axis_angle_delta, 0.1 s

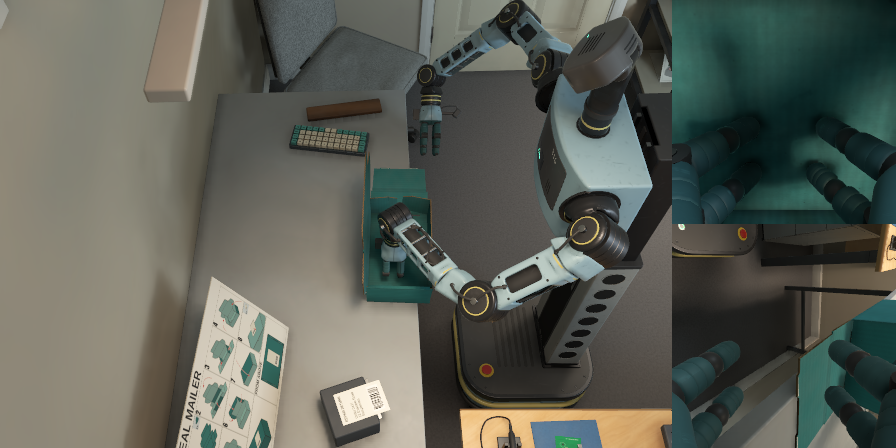R 334 -352 825, 4 79 -62, 3 61 79, 59, tips 18 -37 132, 19 38 131, -19 38 131, -19 -38 131. L 458 37 816, 0 0 -100, 5 100 0, 37, tips 19 29 130, 19 -24 130, -19 -24 130, -19 25 130. Base. Camera 530 951 2409, 4 -55 -83, -100 -1 -5

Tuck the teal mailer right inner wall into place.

right position: 0.2 0.0 -0.5; rotation: -0.60 0.79 0.09 0.1; gripper: 5.9; thumb: 0.0 0.0 0.0; index: 0.0 0.0 0.0; middle: 0.0 0.0 0.0; ring: 0.0 0.0 0.0
left position: 0.0 0.0 -0.9; rotation: -0.99 0.17 0.00 0.5; gripper: 3.0; thumb: 0.0 -0.4 0.0; index: 0.0 0.2 0.0; middle: 0.0 0.2 0.0; ring: 0.0 -0.2 0.0
base: 0.0 0.0 0.0
